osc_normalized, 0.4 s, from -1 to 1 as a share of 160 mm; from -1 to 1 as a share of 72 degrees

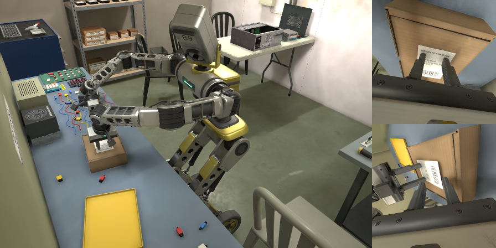R 521 -88 100, 4 78 -63, -3 -63 -78, 35. L 527 13 77, -1 -35 -94, 100 -5 1, 36. Base. Camera 654 1000 815, -39 -73 -56, -89 46 1

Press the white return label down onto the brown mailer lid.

[-0.030, -0.549, 0.322, -0.124, 0.006, -0.002, -0.30, 0.000, -0.010, 0.081, 0.000, 0.000, 0.000, 0.35, 0.000, 0.000, 0.000]
